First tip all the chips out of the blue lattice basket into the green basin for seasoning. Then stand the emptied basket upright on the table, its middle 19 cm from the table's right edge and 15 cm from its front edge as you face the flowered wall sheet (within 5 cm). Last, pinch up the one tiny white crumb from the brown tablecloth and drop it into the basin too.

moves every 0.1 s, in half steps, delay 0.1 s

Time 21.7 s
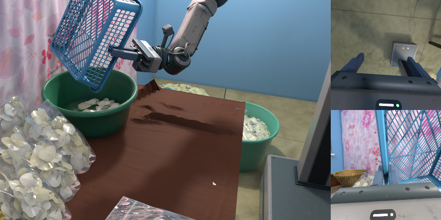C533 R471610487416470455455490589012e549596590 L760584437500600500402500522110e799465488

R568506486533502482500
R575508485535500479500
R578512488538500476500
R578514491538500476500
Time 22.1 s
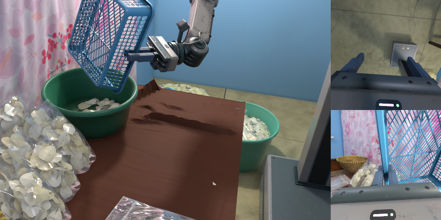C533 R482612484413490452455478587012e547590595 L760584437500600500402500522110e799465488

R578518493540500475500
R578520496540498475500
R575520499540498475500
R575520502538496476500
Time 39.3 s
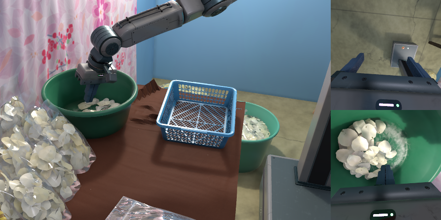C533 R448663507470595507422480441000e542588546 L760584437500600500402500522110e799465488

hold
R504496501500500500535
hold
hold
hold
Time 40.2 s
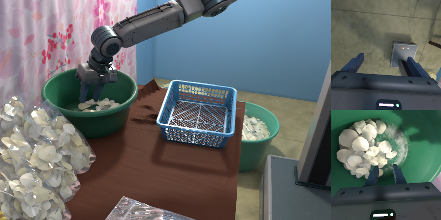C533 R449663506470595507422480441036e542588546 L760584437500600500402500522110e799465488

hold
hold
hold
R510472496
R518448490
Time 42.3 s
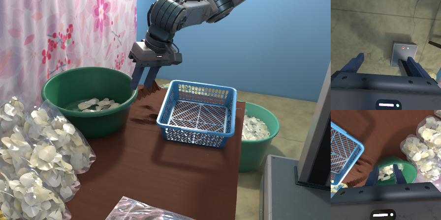C533 R490631476470595507422480441036e545596553 L760584437500600500402500522110e799465488

hold
hold
hold
hold
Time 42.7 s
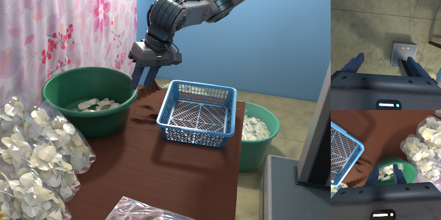C533 R490631477470595507422480441036e545596553 L760584437500600500402500522110e799465488

hold
hold
hold
hold
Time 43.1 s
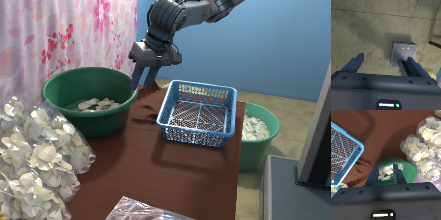C533 R490631477470595507422480441036e545596553 L760584437500600500402500522110e799465488

hold
hold
hold
hold
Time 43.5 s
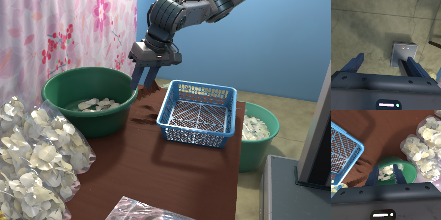C533 R490631477470595507422480441036e545595553 L760584437500600500402500522110e799465488

done
